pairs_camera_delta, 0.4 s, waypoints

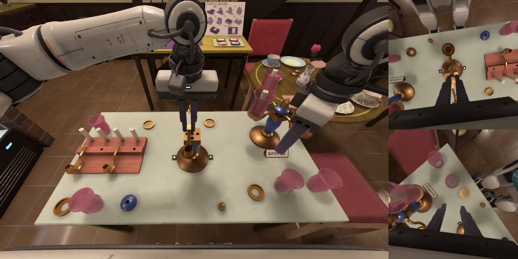R 253 38 393, 0 64 77, -71 54 -45, 45. L -16 -9 423, -1 64 77, -100 0 -1, 13. Base. Head 0 50. Camera 552, 0 -64 -77

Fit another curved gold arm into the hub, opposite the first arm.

R: position x=+0 y=+0 z=+0 rotation rx=-0.1 ry=+0.0 rz=+0.0 | L: position x=+10 y=+14 z=+14 rotation rx=+0.0 ry=-0.2 rz=-0.6 grip=-13 | base forward=+0 left=+0 turn_left=+0.0 | head pan=+0.3 tilt=+0.1
